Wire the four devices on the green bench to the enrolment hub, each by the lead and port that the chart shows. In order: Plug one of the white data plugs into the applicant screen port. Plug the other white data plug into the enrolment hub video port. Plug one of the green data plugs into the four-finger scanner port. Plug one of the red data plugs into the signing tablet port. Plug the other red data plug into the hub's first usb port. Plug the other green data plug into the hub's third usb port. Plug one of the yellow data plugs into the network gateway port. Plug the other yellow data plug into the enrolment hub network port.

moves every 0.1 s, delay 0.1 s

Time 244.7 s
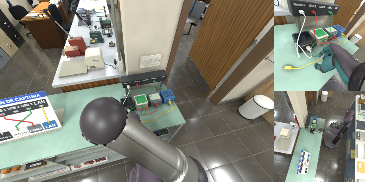C551 R481692339468591525561499579014t515526624i515567625m506543574r490540566l479540559e479562277

R448515514500488500500
R463512513500491500500
R480507509500495500500
hold
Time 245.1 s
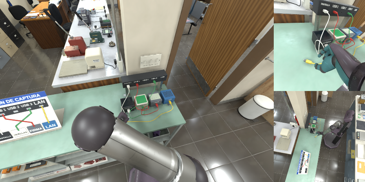C551 R461697342465592520548500587014t515526624i515567625m506543574r490540566l479540559e473569276

R499500501
hold
hold
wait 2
R497508501500499501500
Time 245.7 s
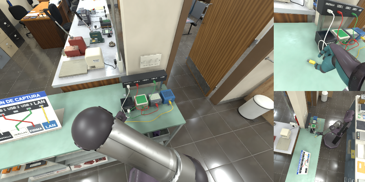C551 R459698344464591519547500588014t515526624i515567625m506543574r490540566l479540559e473570277

R493517503
R491523504
R492522503500499500500
R496519501
